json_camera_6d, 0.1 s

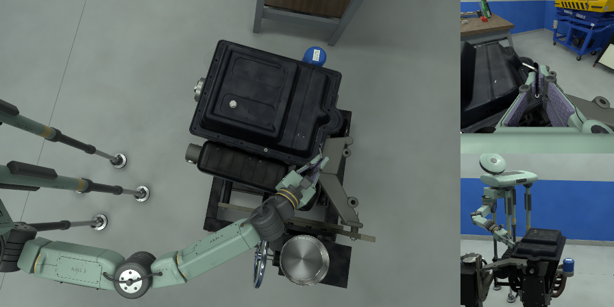R 253 24 879, 65 -61 45, 72 69 -11, 4. Camera 1885, 0 -17 -99
{"arm": {"position": [0.253, 0.024, 0.879], "rotation": [0.239, -0.397, -0.886, 0.717, 0.687, -0.115], "gripper": 0.004}}

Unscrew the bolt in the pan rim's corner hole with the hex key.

{"arm": {"position": [0.253, 0.022, 0.873], "rotation": [0.223, -0.398, -0.890, 0.737, 0.666, -0.113], "gripper": 0.000}}
